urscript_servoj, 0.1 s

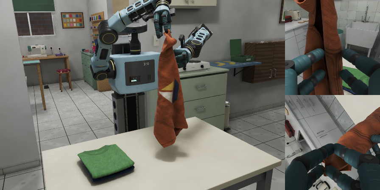R joints 141 3 -99 54 -92 104 85, 551 -91 525, 63 -37 -68, -44 55 -71, 0, tips 19 -3 131, 19 7 132, -19 -5 128, -19 -20 129. L joints 140 29 -131 100 -121 -15 -21, 552 -59 404, 43 -89 -17, -90 -44 0, 25, tips 19 21 131, 19 -20 131, -19 -19 131, -19 20 131. Torso joints 633. Base. Camera 1395 -575 548, -87 40 -27, 42 90 -4
servoj([2.4674, 0.0602, -1.7357, 0.9475, -1.6076, 1.8184, 1.4765]) # right
rq_move(255) # right
set_thumb([0.019, -0.003, 0.131]) # right
set_index([0.019, 0.007, 0.132]) # right
set_middle([-0.019, -0.005, 0.128]) # right
set_ring([-0.019, -0.020, 0.129]) # right
servoj([2.4515, 0.5038, -2.2852, 1.7519, -2.1045, -0.2569, -0.3743]) # left
rq_move(199) # left
set_thumb([0.019, 0.021, 0.131]) # left
set_index([0.019, -0.020, 0.131]) # left
set_middle([-0.019, -0.019, 0.131]) # left
set_ring([-0.019, 0.020, 0.131]) # left
set_torso([0.633])
set_base([0.000, 0.000, 0.0000])

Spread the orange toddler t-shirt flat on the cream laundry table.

set_thumb([0.019, 0.026, 0.111]) # right
set_index([0.019, -0.033, 0.100]) # right
set_middle([-0.019, -0.034, 0.102]) # right
set_ring([-0.019, 0.015, 0.110]) # right
servoj([2.4387, 0.4972, -2.2713, 1.7459, -2.0985, -0.2461, -0.3830]) # left
rq_move(191) # left
set_thumb([0.019, 0.022, 0.131]) # left
set_index([0.019, -0.022, 0.131]) # left
set_middle([-0.019, -0.022, 0.131]) # left
set_ring([-0.019, 0.022, 0.132]) # left
set_base([0.000, 0.000, 0.0001])
